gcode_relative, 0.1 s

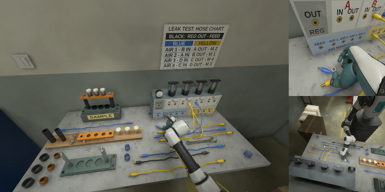R 501 -370 894, 45 31 -84, 57 -82 0, 18, tips 17 24 107, 17 70 108, 7 44 74, -10 41 66, -21 39 60. Base. Head -22 33. Camera 82 -38 1498, 77 -31 -56, -38 -93 0

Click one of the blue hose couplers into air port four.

G91 G1 X7.9 Y4.3 Z-10.8 A0.1 B0.1 C-0.8 S17.9
